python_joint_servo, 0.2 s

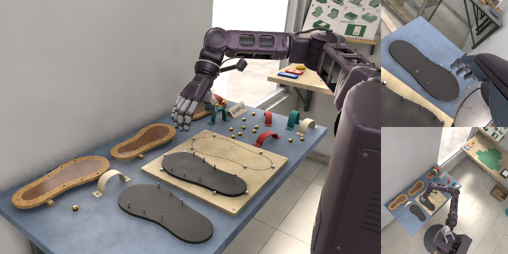R joints 105 70 -102 97 128 -74 -58, 435 -257 164, -8 2 -100, 16 99 0, 81, tips 12 -23 95, 18 102 96, 3 102 98, -11 103 94, -24 99 76. Torso joints 655. Base. Camera 120 418 513, 41 -80 -44, -89 -46 2
arm.servo_j([1.828, 1.227, -1.781, 1.686, 2.242, -1.290, -1.009])
arm.gripper.move(0.081)
arm.move_thumb(0.012, -0.023, 0.095)
arm.move_index(0.018, 0.102, 0.096)
arm.move_middle(0.003, 0.102, 0.098)
arm.move_ring(-0.011, 0.103, 0.094)
arm.move_little(-0.024, 0.099, 0.076)
torso.move(0.655)
base.move(0.000, 0.000, 0.000)

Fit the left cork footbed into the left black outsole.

arm.servo_j([1.826, 1.225, -1.782, 1.685, 2.242, -1.287, -1.010])
arm.move_thumb(0.012, -0.023, 0.096)
arm.move_index(0.018, 0.101, 0.096)
torso.move(0.652)
